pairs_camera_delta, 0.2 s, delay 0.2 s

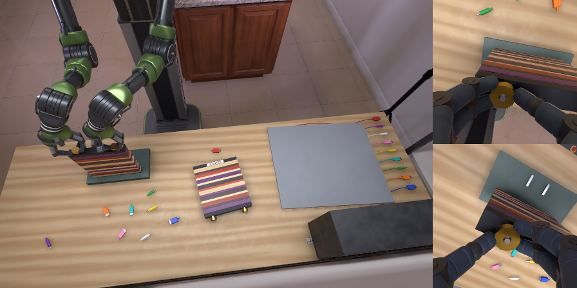R -525 23 891, 2 47 88, 78 -56 28, 18, tips 0 -17 143, 12 18 146, -12 18 146. L -386 9 898, 2 47 88, -98 18 -8, 17, tips 0 17 143, 12 -15 145, -12 -18 146. Base. Camera 1923, 0 -47 -88

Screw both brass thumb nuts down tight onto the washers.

R: position x=+0 y=+1 z=+0 rotation rx=+0.4 ry=+15.1 rz=+30.0 grip=-15 thumb thumb_x=+0 thumb_y=+17 thumb_z=-7 index index_x=+0 index_y=-15 index_z=-5 middle middle_x=+0 middle_y=-16 middle_z=-6 | L: position x=+0 y=+0 z=+0 rotation rx=+0.5 ry=+15.1 rz=+29.9 grip=-15 thumb thumb_x=+0 thumb_y=-21 thumb_z=-10 index index_x=+0 index_y=+18 index_z=-8 middle middle_x=+0 middle_y=+20 middle_z=-8 | base forward=+0 left=+0 turn_left=+0.0
